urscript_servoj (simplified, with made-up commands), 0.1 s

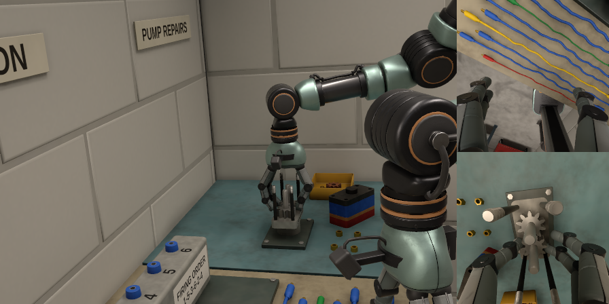R joints 15 26 65 25 -83 19, 478 -448 74, -1 0 -100, 87 -49 -1, 37, tips 0 -24 147, 12 37 147, -12 25 146. L joints 24 0 77 0 -101 90, 545 237 162, 0 0 -100, 0 -100 0, 126, tips 0 75 145, 12 -74 147, -12 -74 147. Torso joints 897. Base. Camera 789 687 521, -15 -95 -26, -98 18 -8
right: servoj([0.2695, 0.4517, 1.1324, 0.4372, -1.4485, 0.3237])
right: rq_move(179)
right: set_thumb([0.000, -0.024, 0.147])
right: set_index([0.012, 0.037, 0.147])
right: set_middle([-0.012, 0.025, 0.146])
left: servoj([0.4183, -0.0011, 1.3482, -0.0025, -1.7662, 1.5708])
left: rq_move(0)
left: set_thumb([0.000, 0.075, 0.145])
left: set_index([0.012, -0.074, 0.147])
left: set_middle([-0.012, -0.074, 0.147])
set_torso([0.897])
set_base([0.000, 0.000, 0.0000])

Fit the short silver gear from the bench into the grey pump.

right: servoj([0.2575, 0.4642, 1.1763, 0.4492, -1.4775, 0.3476])
right: rq_move(164)
right: set_thumb([0.000, -0.028, 0.147])
right: set_index([0.012, 0.041, 0.147])
right: set_middle([-0.012, 0.029, 0.146])
left: servoj([0.4173, -0.0010, 1.3510, -0.0024, -1.7677, 1.5708])
set_base([0.000, 0.000, -0.0001])
